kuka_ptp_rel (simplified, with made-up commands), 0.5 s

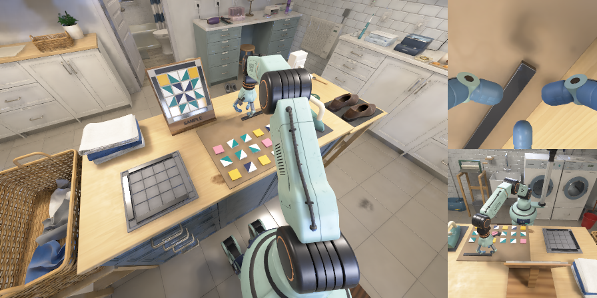R joints 23 45 55 4 71 -27, 579 -253 60, 0 0 -100, 100 4 0, 37, tips 0 -27 132, 23 14 133, -23 13 132. Torso joints 222. Base. Camera 41 174 601, 53 -29 -79, -48 -88 0

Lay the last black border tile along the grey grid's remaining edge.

PTP_REL {A1 1.19, A2 2.95, A3 -3.56, A4 0.45, A5 0.65, A6 0.88}
GRIP(37.2)
